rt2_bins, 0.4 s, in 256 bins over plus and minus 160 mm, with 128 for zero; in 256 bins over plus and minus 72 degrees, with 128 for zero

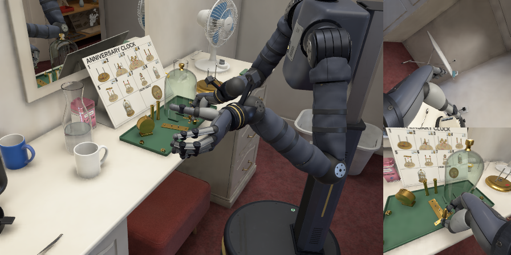R 450 -28 77, 47 25 -85, 47 -88 0, 2, tips 16 34 124, 19 58 126, 7 45 63, -10 43 56, -22 42 51. L 447 562 380, 97 20 12, 19 -98 10, 96, tips 15 12 123, 21 -106 124, 4 -106 125, -13 -107 122, -28 -104 102. Camera 373 1229 762, 5 -86 -51, -99 -9 5

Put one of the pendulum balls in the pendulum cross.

0 92 61 134 128 128 106 255 129 128 128 128 128 128 128 128 128 128 128 128 128 128 128 128 128 128 128 128 128 0 128 128 128 128 128 128 128 128 128 128 128 128 128 128 128
